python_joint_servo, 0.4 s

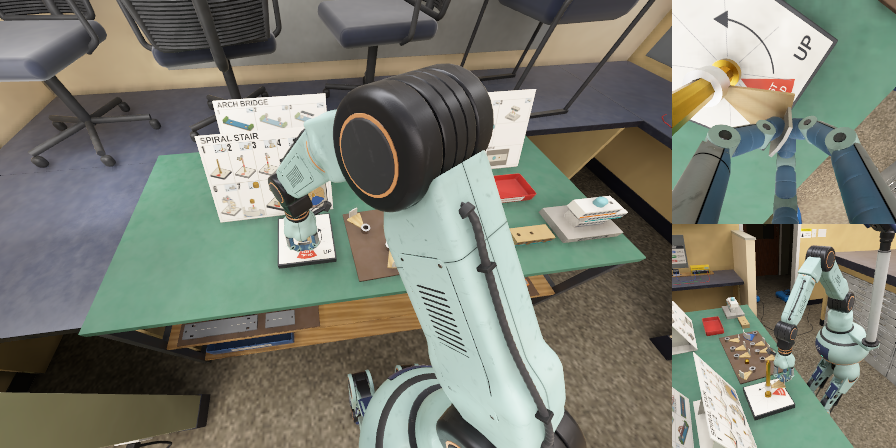R joints -29 33 102 -6 40 -146, 423 244 101, -1 -2 -100, -100 0 1, 0, tips 0 -7 145, 5 5 145, -5 5 145. Torso joints 285. Base. Camera 44 201 726, 58 -8 -81, -13 -99 0
arm.servo_j([-0.511, 0.573, 1.777, -0.109, 0.701, -2.554])
arm.gripper.move(0.000)
arm.move_thumb(0.000, -0.007, 0.145)
arm.move_index(0.005, 0.005, 0.145)
arm.move_middle(-0.005, 0.005, 0.145)
torso.move(0.285)
base.move(0.000, 0.000, 0.000)

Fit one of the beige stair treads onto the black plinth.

arm.servo_j([-0.511, 0.624, 1.803, -0.140, 0.598, -2.523])
arm.gripper.move(0.025)
arm.move_thumb(0.000, 0.015, 0.130)
arm.move_index(-0.020, -0.012, 0.122)
arm.move_middle(0.020, -0.012, 0.122)
